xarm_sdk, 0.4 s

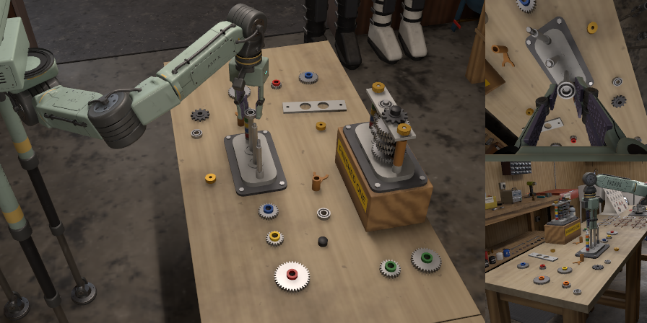R 744 -115 157, 0 0 -100, -86 51 0, 30. Base. Camera 540 -1266 1054, 11 73 -68, 98 -19 -4
arm.set_servo_cartesian([744.4, -115.1, 157.1, -179.9, 0.0, -120.7])
arm.set_gripper_position(210)
base.move(0.0, 0.0, 0.0)

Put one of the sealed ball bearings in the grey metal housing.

arm.set_servo_cartesian([744.1, -115.0, 151.3, -179.9, 0.0, -120.8])
arm.set_gripper_position(317)
